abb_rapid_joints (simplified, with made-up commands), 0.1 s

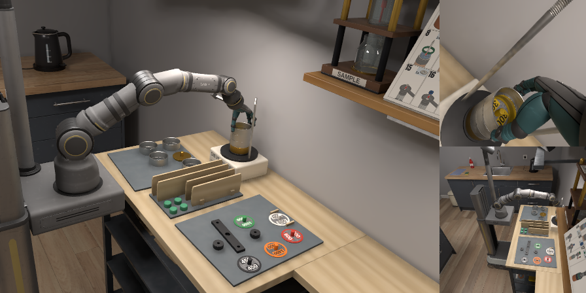R joints 14 50 23 55 -23 41 9, 694 -9 1027, 0 0 -100, 100 -1 0, 70, tips 13 -1 104, 20 83 105, 5 82 105. Torso joints 580. Base. Camera -255 -1155 1663, 54 72 -44, 82 -56 8
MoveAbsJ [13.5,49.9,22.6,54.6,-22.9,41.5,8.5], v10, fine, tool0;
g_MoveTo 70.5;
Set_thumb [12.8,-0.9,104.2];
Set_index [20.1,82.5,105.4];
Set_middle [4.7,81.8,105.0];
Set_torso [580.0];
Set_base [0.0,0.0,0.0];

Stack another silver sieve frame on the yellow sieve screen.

MoveAbsJ [13.4,49.9,22.7,54.3,-22.9,41.8,8.5], v20, fine, tool0;
g_MoveTo 58.1;
Set_thumb [12.2,-1.6,104.2];
Set_index [20.1,82.6,105.3];
Set_middle [4.7,81.9,105.0];
Set_base [0.1,0.0,0.0];
